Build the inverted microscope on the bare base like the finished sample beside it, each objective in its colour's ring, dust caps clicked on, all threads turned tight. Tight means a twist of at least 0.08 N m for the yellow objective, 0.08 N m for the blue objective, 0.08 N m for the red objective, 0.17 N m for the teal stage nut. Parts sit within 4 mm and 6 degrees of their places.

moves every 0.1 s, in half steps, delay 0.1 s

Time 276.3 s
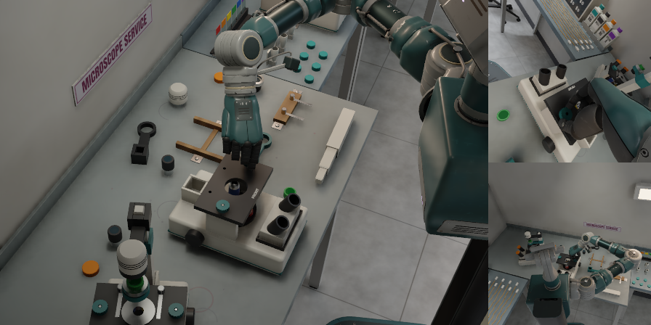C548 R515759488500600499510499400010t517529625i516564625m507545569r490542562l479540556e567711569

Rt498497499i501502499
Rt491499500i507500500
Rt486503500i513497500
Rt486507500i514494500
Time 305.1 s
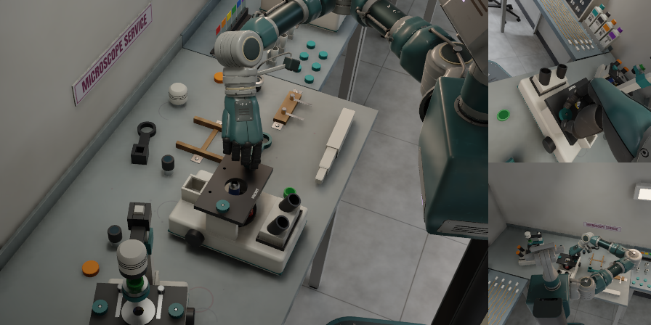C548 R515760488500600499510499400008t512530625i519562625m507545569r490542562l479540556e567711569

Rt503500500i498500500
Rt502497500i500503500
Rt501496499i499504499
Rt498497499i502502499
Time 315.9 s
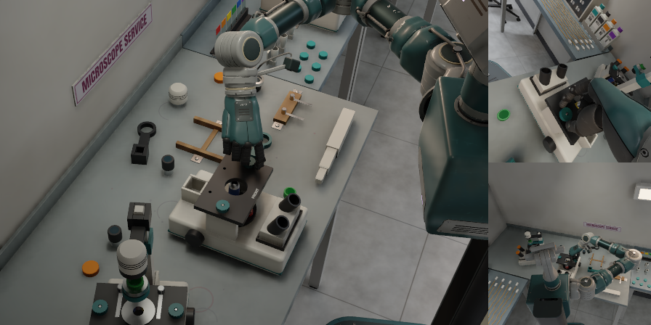C548 R515760488500600499510499400003t502534624i530559624m507545569r490542562l479540556e567711569

Rt515511498i493487495
Rt515512497
Rt515513496i493487494
Rt514515495
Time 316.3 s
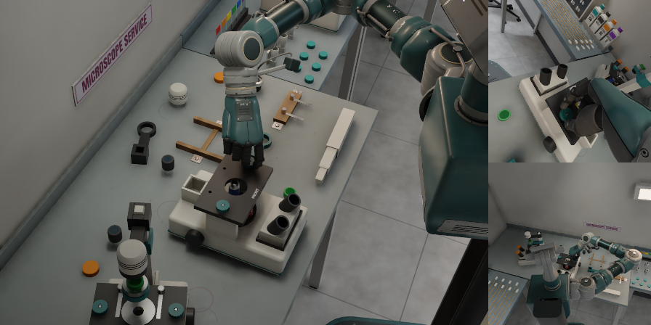C548 R516760488500600499510499400003t506533625i526558625m507545569r490542562l479540556e567711569

Rt514516494i494486493
Rt514517494i494485493
Rt514518494
hold
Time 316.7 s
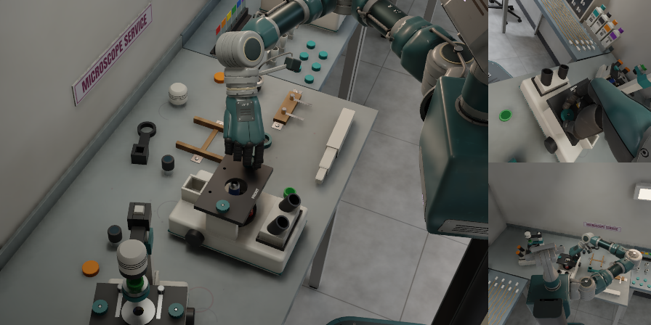C548 R516760488500600499510499401007t508531624i521561625m507545569r490542562l479540556e567711569

Rt512520493i500483494
Rt508514496i500488496
Rt508503499i499498499
Rt508495500i498505500
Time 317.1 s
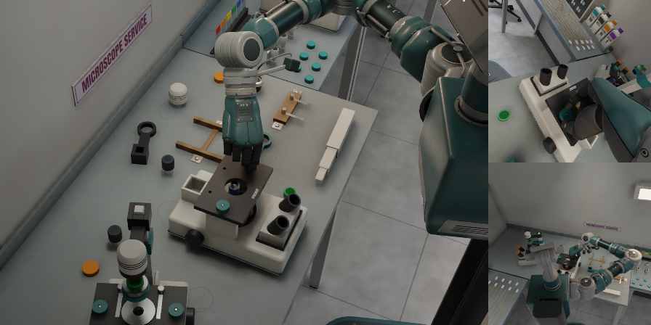C548 R516760488500600499510499401008t510530624i517562625m507545569r490542562l479540556e567711569

Ri498505500
hold
Rt500499500i500501500
hold
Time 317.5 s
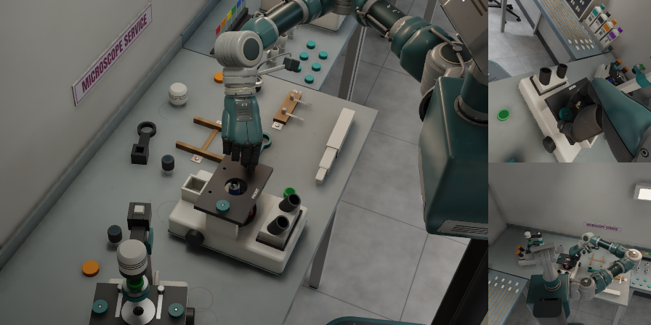C548 R515760488500600499510499400015t518525624i515567625m507545569r490542562l479540556e567711569

hold
Rt499500500m500500502r500499501l500500501
Rt498500500i500501500m499499504r500498504l500498503
Rm499499504
Rt498504500i500496500r500500503l500499503
Ri500496500
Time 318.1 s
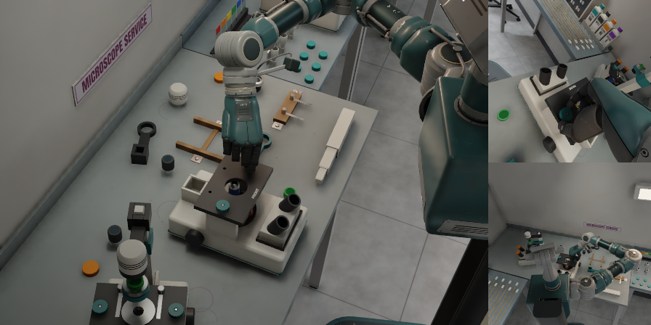C548 R515760488500600499510499400016t516525624i515568625m506544573r490540565l478539558e567711569

Rt500504500i500496500m500500501
Rt500501500i500501500
Rt500505499i500495499r500500499l501500499
Rt501511497i501488497m500500497r500500497l501500497
Rt501516495i502483495
Rt502516495m500500497r500500497l501500497
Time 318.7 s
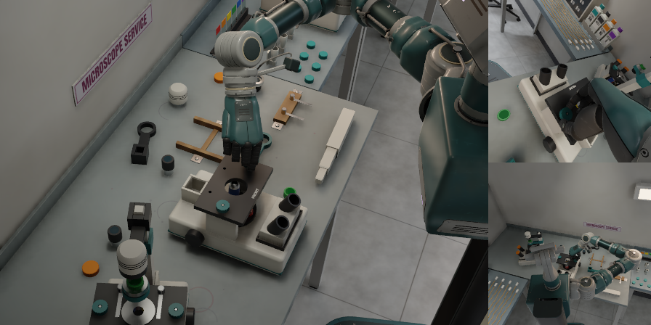C548 R515760488500600499510499400009t515530624i515564625m506543572r490540564l479539558e567711569

Rt502516495i503484495m500500497r500500497l501501497
Rm500500497r500500497
Rm500500497r500500497l500500498
Rm500500497r500500497l500500498
hold
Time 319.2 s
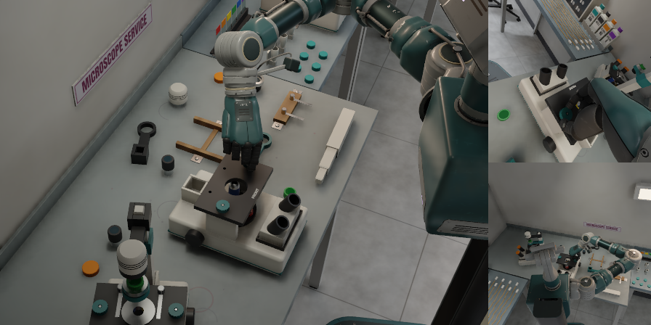C548 R515760488500600499510499400008t514530624i516564625m506543568r490540560l479539554e567711569

Rm500500497r500501498l500501498
hold
hold
Rt503516496m500501498r499501499l500501499
hold
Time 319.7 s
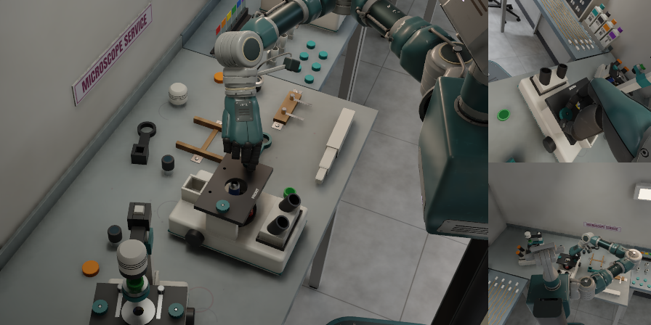C548 R515760488500600499510499400009t514530624i516564625m506544564r490541557l479541551e567711569

hold
Rt503516495r500501499l500501500
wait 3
Rt501511497i501490497m500500501r500500501l500500501
Rt500497500i500503500m500500502r500499502
Rt499495500i502505500m500500503r500499502l500499502
Rt494497500i506503500r500499502
Rt488502500i511498500m500500502r500500502l501499502
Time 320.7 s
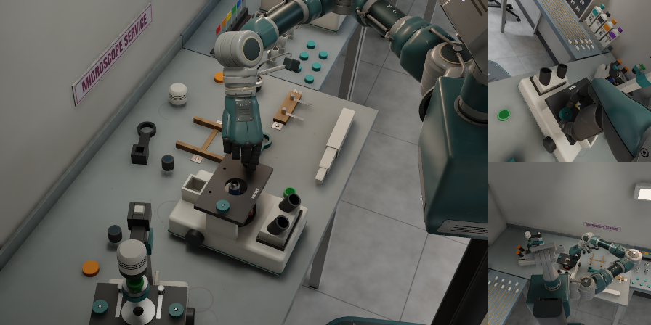C548 R515760488500600499510499400013t514528624i517567625m506544565r490542558l478542552e567711569

Rt486507500i512494500m500500502r500500502
Rt491508500i509492500
Rt500510500i501491499m500500502r500500501l500500501
Rt509514499i494486497r500500501
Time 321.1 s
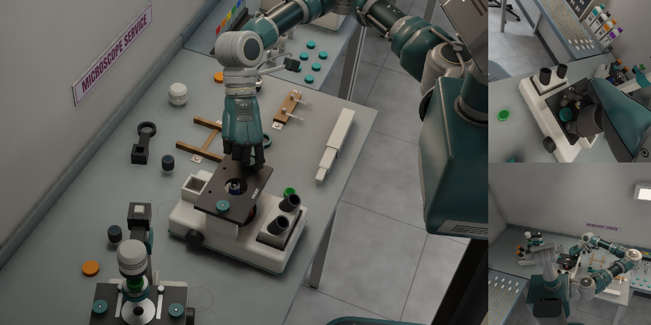C548 R515760488500600499510499400007t500532624i531562625m506544567r490541560l478541554e567711569

Rt513516497i491484494l500500501
Rt515510499i493488496r500500501
Rt515509498i494488495
Rt516510498i494488495
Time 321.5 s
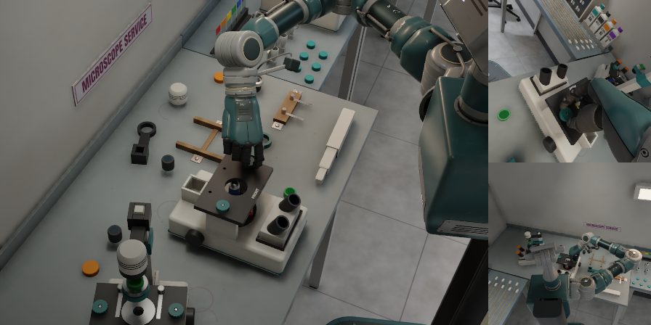C548 R516760488500600499510499400000t502537624i527558625m506544569r490541561l478541555e567711569

Rt516511497i494487494m500500501
Rt516513496i493487494
Rt517514495l501500501
Rt518515494i495486493
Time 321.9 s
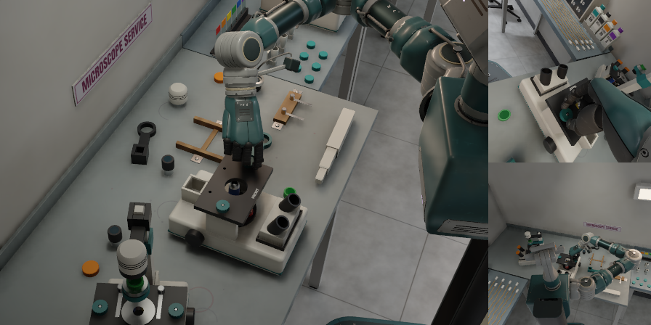C548 R516760488500600499510499401002t502535624i524559625m506544569r490541562l478541555e567711569

Ri496485494r500500501
hold
Rt514514496i498487495
Rt511505499i498495498
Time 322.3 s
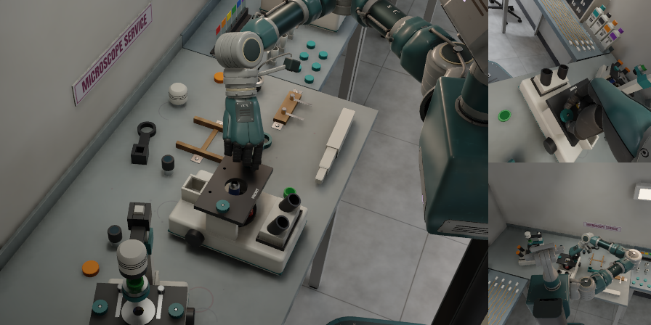C548 R515760488500600498510498401005t505533623i518562625m506544569r490541563l479541556e567711569

Rt509494501i497505500
Rt510493501i498507500
Rt508494501
hold
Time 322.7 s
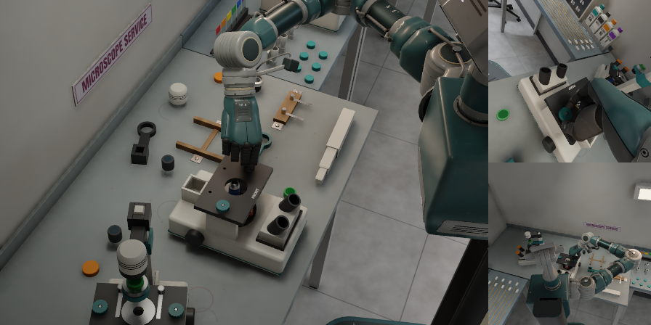C548 R515760488500600498510498401012t514528624i515566625m506544570r490541563l479541556e567711569

Rt499499500i501501500
hold
Rt499500500i499500500m500500501
Rm500499504r500500502l500500501
Rl500500502
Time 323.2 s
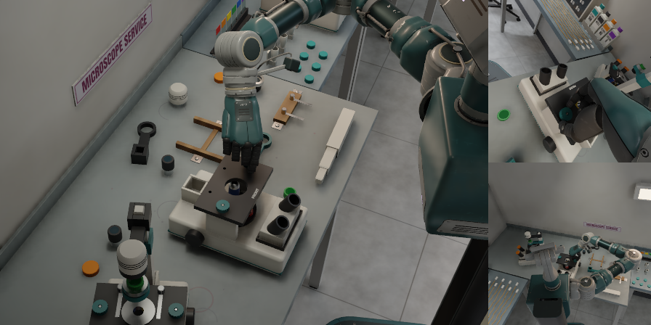C548 R515760488500600499510499400016t515526624i515569625m506544570r490541563l479541556e567711569

Rt500502500i500498500m500500503r500499503l500498503
Rt500504500i500495500
Rt500504500m500500501
Rt500504500i500495500
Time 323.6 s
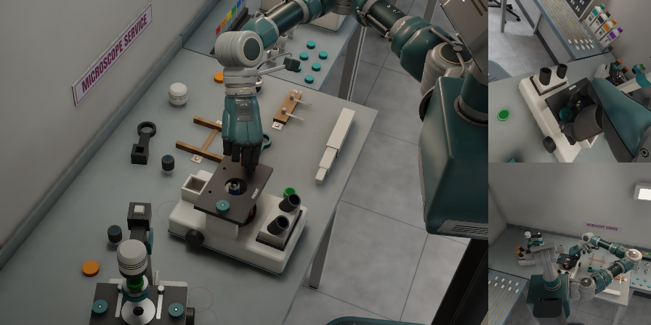C548 R515760488500600499510499400012t515528624i515566625m506544574r490540566l478539560e567711569

Rt500499500i501495500
Rt500502499i500497499
Rt501509497i501491497m500500498r500500498l501501498
Rt501516496i502486495m500500497r500500497
Rt502517495i503484495m500500497r500500497l501500497
Rm500500497r500500497l500500497
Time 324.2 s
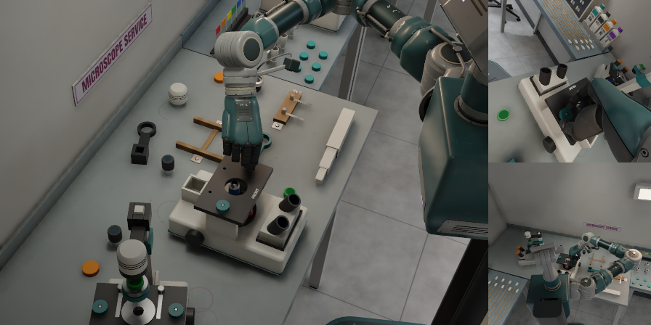C548 R515760488500600499510499400008t515530624i515563625m506544572r490540564l479539558e567711569

Rm500500497r500500497
Rm500500497r500500497l500500498
Rm500500497r500500497l501501498
hold
